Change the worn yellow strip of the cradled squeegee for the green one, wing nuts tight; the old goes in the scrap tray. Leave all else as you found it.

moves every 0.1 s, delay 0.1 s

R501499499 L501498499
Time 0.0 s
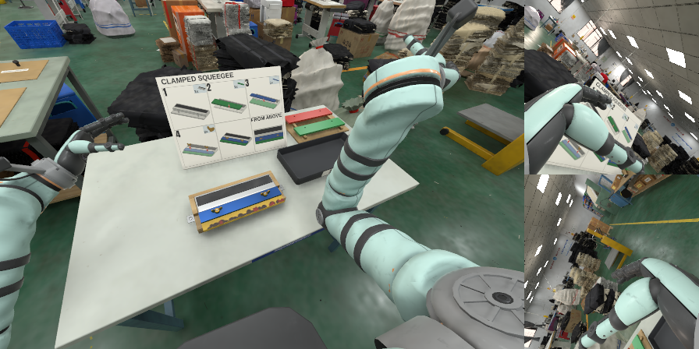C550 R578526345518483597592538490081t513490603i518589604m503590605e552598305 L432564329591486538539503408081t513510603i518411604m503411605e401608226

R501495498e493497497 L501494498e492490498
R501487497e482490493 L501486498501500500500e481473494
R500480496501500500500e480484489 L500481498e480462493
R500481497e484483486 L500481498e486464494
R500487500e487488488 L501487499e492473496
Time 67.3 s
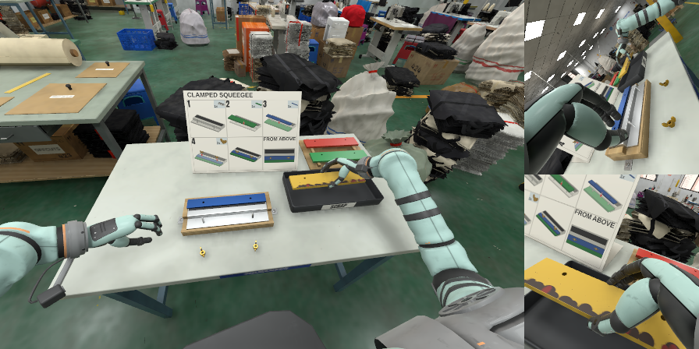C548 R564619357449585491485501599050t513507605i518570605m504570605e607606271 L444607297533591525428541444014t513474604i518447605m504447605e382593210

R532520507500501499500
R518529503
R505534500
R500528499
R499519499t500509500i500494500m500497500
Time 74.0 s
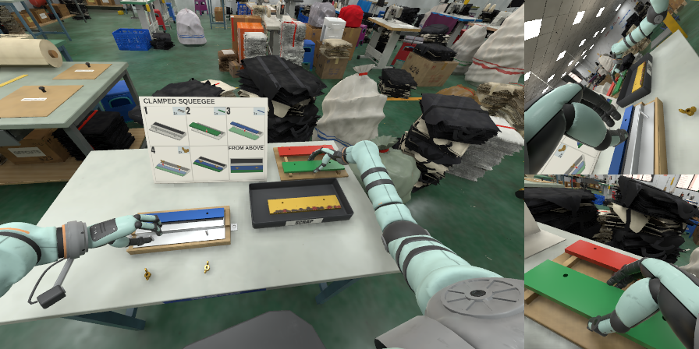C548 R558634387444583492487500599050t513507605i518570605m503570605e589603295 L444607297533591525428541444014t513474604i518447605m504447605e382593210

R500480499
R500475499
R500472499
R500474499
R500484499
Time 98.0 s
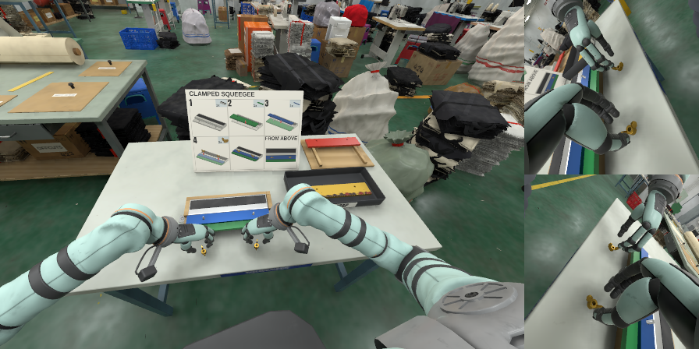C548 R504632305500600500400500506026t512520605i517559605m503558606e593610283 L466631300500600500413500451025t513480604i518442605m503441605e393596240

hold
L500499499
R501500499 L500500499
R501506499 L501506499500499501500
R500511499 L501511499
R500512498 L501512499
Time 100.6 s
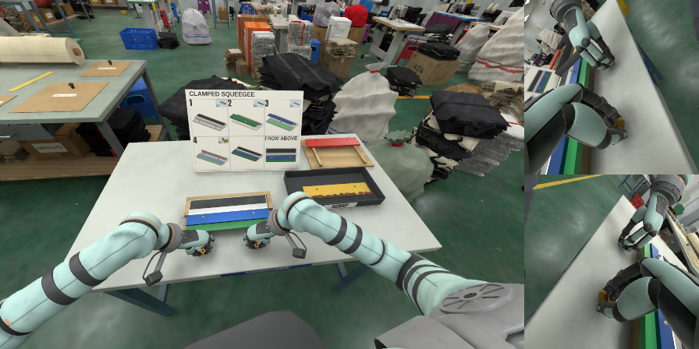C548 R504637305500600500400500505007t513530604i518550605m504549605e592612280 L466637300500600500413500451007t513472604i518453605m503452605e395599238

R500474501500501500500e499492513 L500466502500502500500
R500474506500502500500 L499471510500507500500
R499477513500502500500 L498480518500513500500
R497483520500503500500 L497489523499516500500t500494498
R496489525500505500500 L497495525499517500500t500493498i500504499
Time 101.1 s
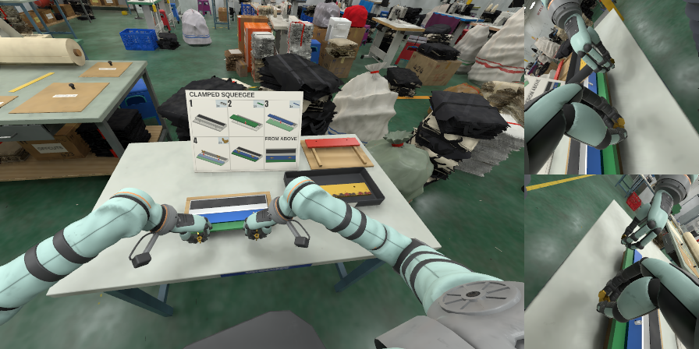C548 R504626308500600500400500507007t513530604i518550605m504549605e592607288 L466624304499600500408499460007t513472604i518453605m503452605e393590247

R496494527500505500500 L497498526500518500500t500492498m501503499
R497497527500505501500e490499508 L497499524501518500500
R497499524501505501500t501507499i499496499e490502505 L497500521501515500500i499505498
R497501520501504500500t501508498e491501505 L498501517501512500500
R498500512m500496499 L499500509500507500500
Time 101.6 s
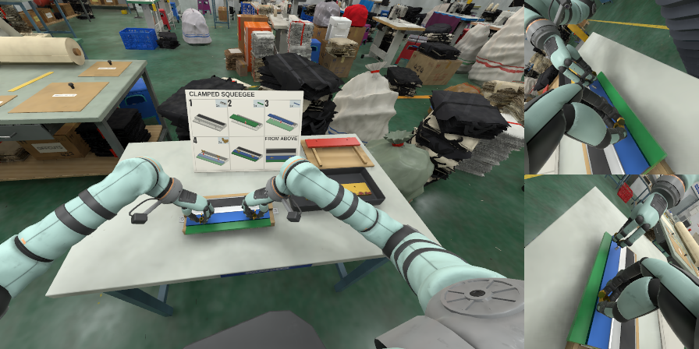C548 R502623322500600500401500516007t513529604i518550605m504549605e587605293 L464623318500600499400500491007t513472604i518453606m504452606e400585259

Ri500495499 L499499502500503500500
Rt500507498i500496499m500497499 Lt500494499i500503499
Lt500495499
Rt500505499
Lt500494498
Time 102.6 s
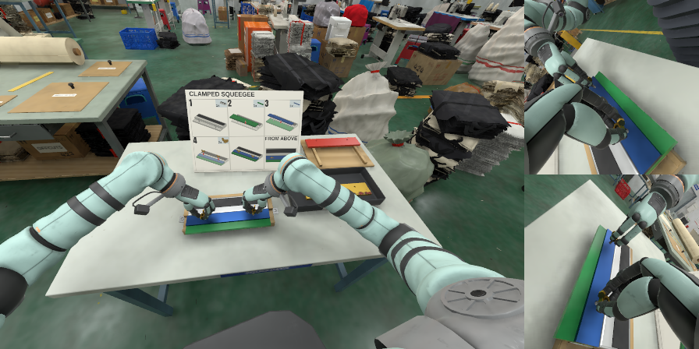C548 R501624326500600500402500518007t513529605i518550605m504549605e586605294 L464624320500600499400500499007t512472604i518453605m504452606e403585261

R500501499 L500501499
R500502498 L500503499
R500503498 L500503498
R500503499 L500502498
R500502499 L500502499
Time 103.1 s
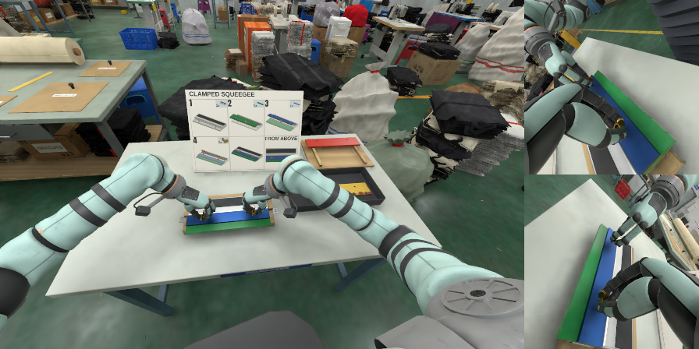C548 R501625326500600500402500518007t513530605i518550605m504549605e586606293 L464626320500600499400500498007t512472604i518453605m504452606e403586261

R500501499 L500501499
L500500499
R500499499
Lt501494498
Ri499496499 Lt501493498
R499498499498507496500t500503499i500498499m500498499 L501498500501509504500t501497499i500501499m500502499
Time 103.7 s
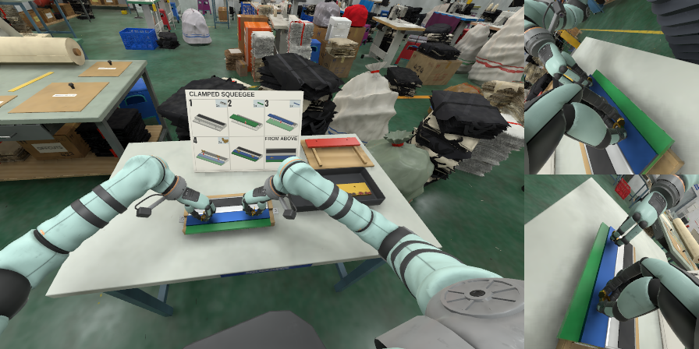C548 R501627326500600500402500518007t513530605i518550605m504549605e586606293 L464627320500600499400500499007t513472604i518453605m504452605e404587261

R497496499496518489500t500501500i501500500m500500501 L502496500503526511500t499500500i500501500m500501500
R497495499494524485500t500499500i500501500m500501500e483488521 L503495500504536515500t499501500i500499500m500499500
R497495500494524486500t500499500i500502500m500502500 L503495500505536516500t499502500i500499500m500498500
R498495500495528490500t501498500i500503500m500502499 L502495499504537512500t499502500i500498500m500497500
R499496500498538495500t500497500i500504500m500503500 L501496497502541505500t500503500i500498499m500496500
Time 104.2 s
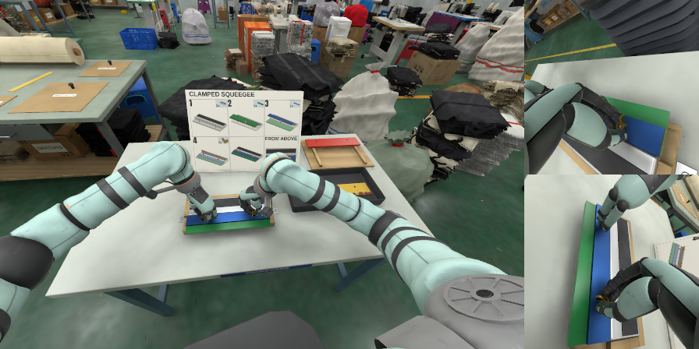C548 R500626325518598488417522551010t512528605i518551605m504551606e580601300 L464626321481597511415478548011t513474604i519450606m504451605e411579270

R499498501500545498500t500497500i500502500m500503500e489499505 L500497497501544501500t500502500i500498499m500496500
R500498501500547500500i500501500m500502499 L499498497500545501500t500501500
R501498501500548500500 L498498497500545501500
R502499501500548500500 L499499497500545500500
R500497500501523501500m500498499e491499503 L499497499499521500500t499499500i500501500
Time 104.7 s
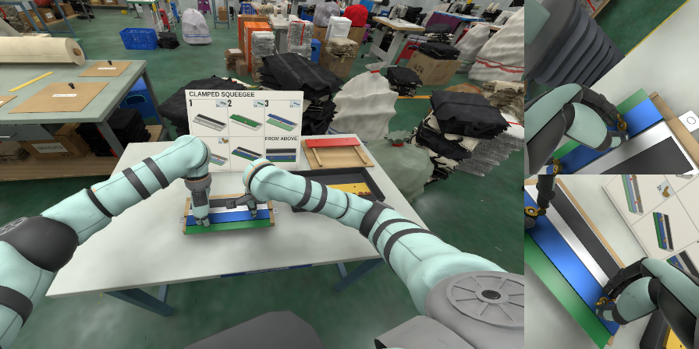C548 R500625326504597475484525595018t512525605i518554605m504556605e574599305 L464625321495597524479475595017t513476605i518447605m504447605e420575276

R499493497503481501500 L500494500497480500500
R499490495505453501500m500497499 L501491500496452499500e491501496
R499489495506444503500t501500500m500497500 L501488501495443497500
R500488496506442505500m500499500 L499488501495442495500i500498500m500499500
R501489496505442505500e519498495 L499489502496442495500
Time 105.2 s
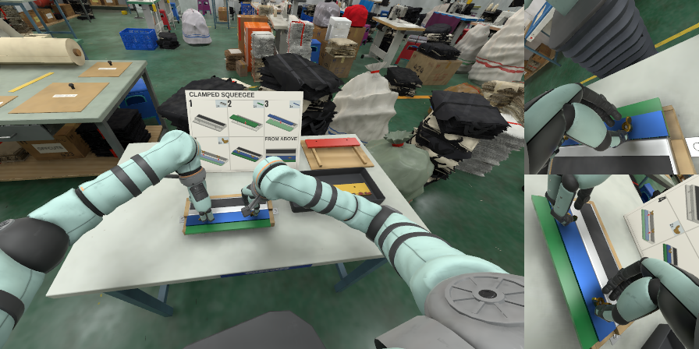C548 R500622325511598486435518574017t512525605i518554605m504554605e578600303 L464622321487598512431482571016t512475605i518448605m504447605e417575275

R502492497502443504500m500501500e510498499 L498492502498442495500t501500500i499498500
R502495498500443503500e502495505 L497495501500441497500
R502496498500442502500i499500500e493491510 L498497500501441498500
R502497499499442501500e485488515 L498498499501442498500
R502498499499442501500 L498498498501442499500e483502484
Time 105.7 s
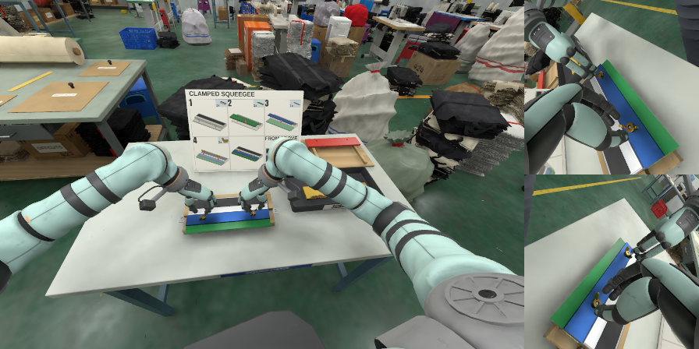C548 R502619325512599503403512477017t513524605i518554605m504554605e582597304 L464619322488599496405487471017t513475605i517446605m504446605e401577264

R502498500499442501500 L499499498501442499500
R502498500499442500500 L500498499501442499500
R501498500500443500500 L500498499501443499500
R501498501500443500500 L500498498501443500500
R501498501501442499500e473463520 L500498497501442500500
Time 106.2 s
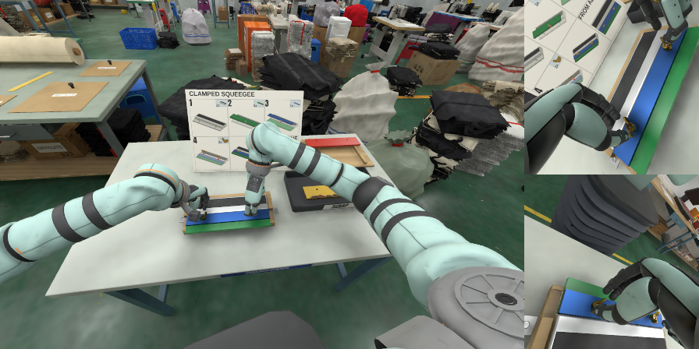C548 R502619325502599511476511404017t513524605i517554605m504554605e570587314 L463619321498599488482487403017t513475605i517446605m504446605e397577261

R501504500505455500500e483471514 L500504499497454500500
R502515499511478501500e498500500 L500515500490477498500
R501517497511506502500 L501517501488506498500e507512500
R499508497506535501500 L501508501493535499500
R498500497502552500500 L502501500498552500500
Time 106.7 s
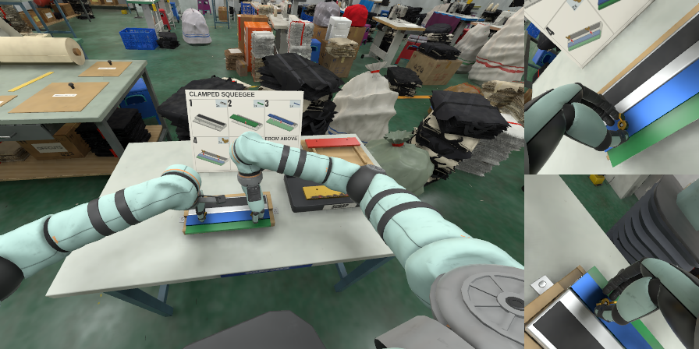C548 R502625326497597524514524404018t512524605i517554605m504554605e565581317 L463625321505597475519474405017t513475605i517446605m504446605e405578266

R498498497501558500500 L502499499501557500500
R497499498500559500500e521511490 L502499499501558499500
R497499499500558501500t501502499m499498500 L503498499500558499500t499500500i501501500
R497499500500558501500 L503499498500558500500
R497499500500558501500e517506491 L502499498500558500500i501502500e513503508
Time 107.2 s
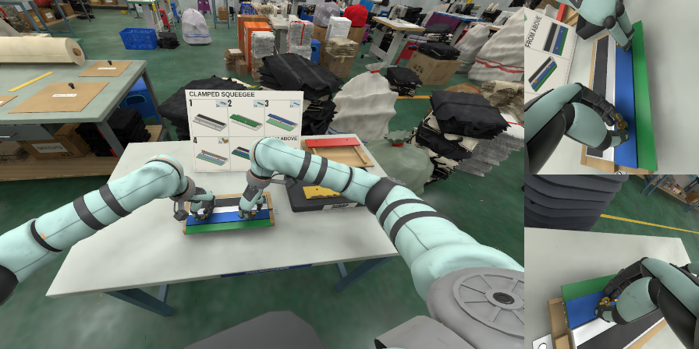C548 R502625325521597515422526443018t513524605i517554605m504555605e576586313 L464625321481597483426474438018t513476605i517445605m504446605e402580263

R498499501500558501500t500499500 L501499497500558500500
R499498502500557500500t500499500e510503495 L501499496500558500500
R499498502500557500500 L501498497500558500500
R499499502500558500500m500498500e499502499 L501498497500558500500
R499499502501558501500 L500499496500558500500
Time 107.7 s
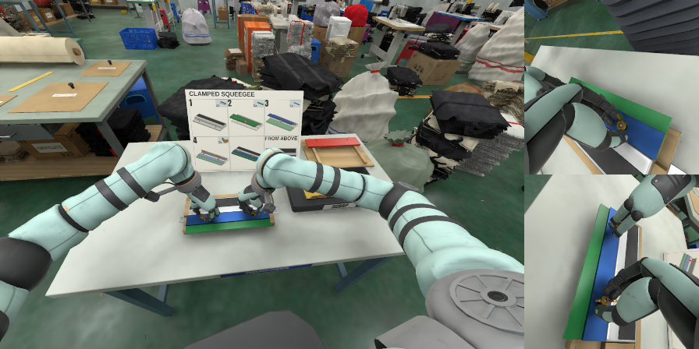C548 R500625325523597488414526543017t513524604i517554605m503555605e583587310 L464625321477597510411475538017t513476605i518446605m504446605e411580270

R500499502501558500500 L499499496500558501500i500501500
R501498501500558500500 L499498497500558501500
R501498501500558500500 L498498497500557501500
R500497500502532501500m500499499 L499497498499531500500
R499494498503486501500 L500494500497485500500t499499500e501499501
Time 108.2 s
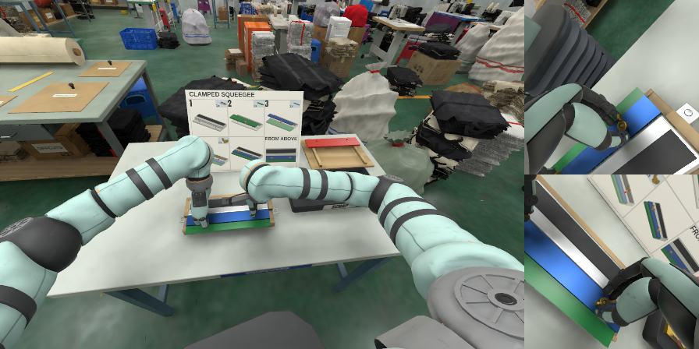C548 R500625326501597475494525597017t513524604i517554605m503554606e576585313 L464625320497597524489476596018t513476605i518446606m504446605e421576276

R500493497503467500500t500501500 L501493500497466500500
R500495497502480500500 L501496499499479500500
R499498498501494500500m500501500 Li500499500
R499499499
hold
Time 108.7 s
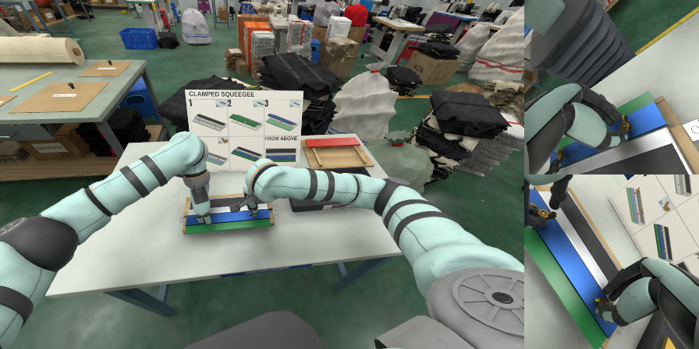C548 R500624326508598480465521591016t513525604i517554605m503553605e579586312 L464624321491598519460479589017t512475605i518446605m504446605e420575276

hold
hold
hold
R500498498 L499498498
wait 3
R500494496502476502500e511505493 L500494500497476498500
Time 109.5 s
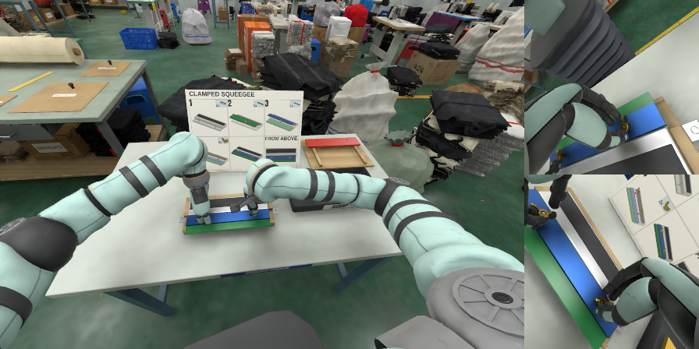C548 R500624326508598480465521591017t513525604i517554605m503554605e579586312 L464624321491598519460479589017t512475605i518446606m504446605e420575276

R500489495505452504500 L500489501495452496500
R501488495505443505500 L499488501496443495500
R502490496504442505500 L498490501497442495500
R502493497502442504500e508497498 L498493501499442496500
R502495499500442502500e496498503 L497496501500442498500
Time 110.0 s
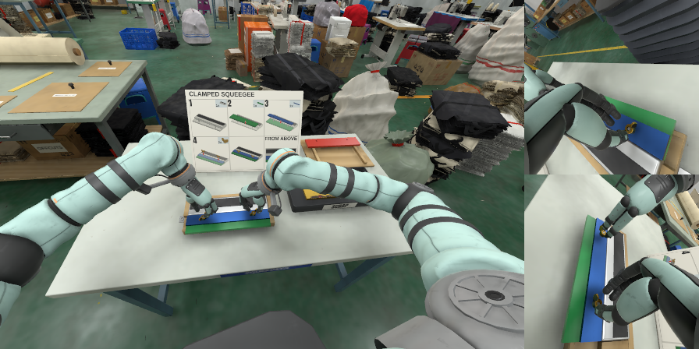C548 R501620325512599496405513530017t513525604i517554605m503554605e589585308 L464619321487599502404487525017t512475605i518446606m504446605e409577270

R501497499499443501500e486497508 L497498500501442499500e476508477
R501498499500443501500 L498498499501442499500
R502498499500442501500 L499498499501442499500
R502498500499442500500 L499498498501443499500e494501494
R501498500499442499500 L499499498502443500500
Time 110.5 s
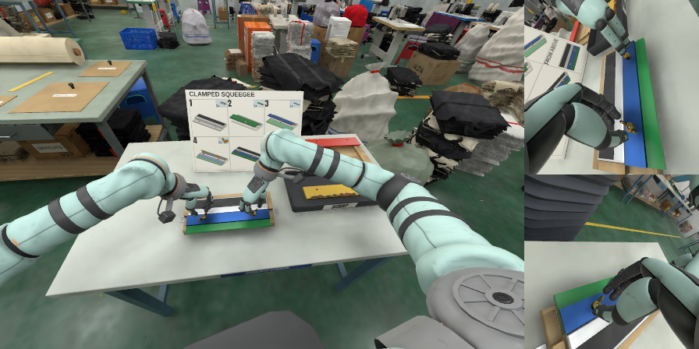C548 R502619325507599508429511430017t513525604i517554605m503554605e582583313 L463619321492599490434487426017t512475605i518446606m504446605e397579260

R501498501500442500500 L499499498501442500500
R501499501501442500500 L499498498501442500500
R501501501502446499500e468490508 L500501498499447500500
R501510499508465500500 L500510500493466499500
R501518497513490502500 L500518501488490498500
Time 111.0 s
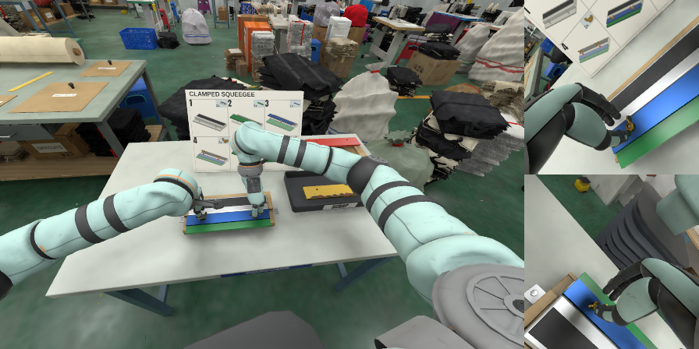C548 R502620326496599513523514404017t513525604i517554605m503554605e565576319 L463621321505599486528486405017t512475605i518446606m504446605e403579264

R500513496510520501500 L501513500490521499500
R498503497504545500500 L502503500496546500500
R498499497501556500500e518512491 L502499500500556500500e493508490
R498499497500558500500 L502499499500557500500
R498499498500559500500 L502499499500558500500i500501500
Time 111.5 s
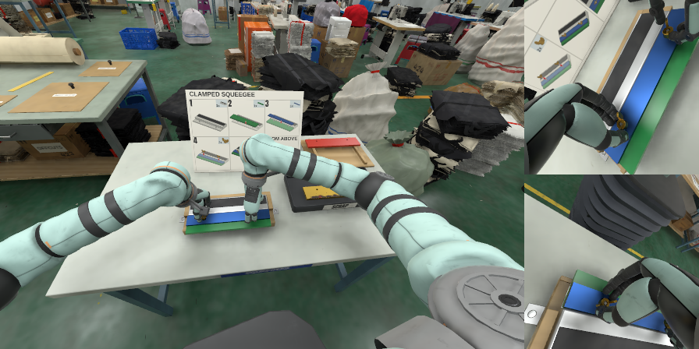C548 R502625325510597523464525410018t511524604i517554605m503554605e571584315 L463625321491597476469474409017t512475605i518445606m504446605e403582263

R498499499500558501500t502501500e520508490 L503499498500558499500t500500499e505503502
R498498500500558501500 L503499498500558499500
R498498501500558501500m500499500e516505492 L502499497500558500500
R497499501500558501500t502501500 L502498497500558500500i500501499
R498499501500558501500m500498500e507503496 L501498497500558500500t500500501
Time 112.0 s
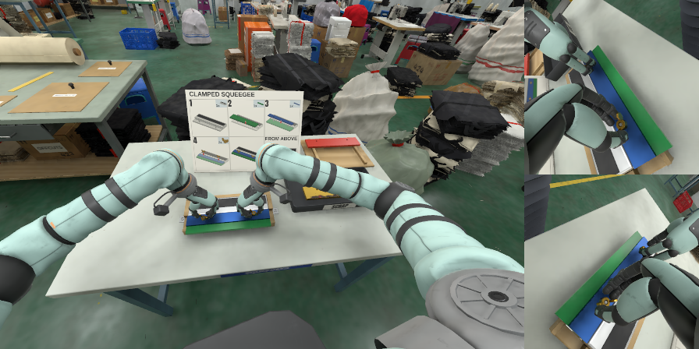C548 R501625325525597502404525492018t513524604i517554605m503555605e581587310 L464625321475597496404475486017t513476604i518446606m504446605e406582265

R499498502500558500500t501501500 L500499496500558500500
R499499502500558500500e495501501 L500499496500558500500i500502500
R500499502501558500500m500498500 L499498496500558501500
R500498501501558500500t499500500m500498500 L499498496500557501500e523494513
R501498502500558500500 L498499497500557500500e521496510
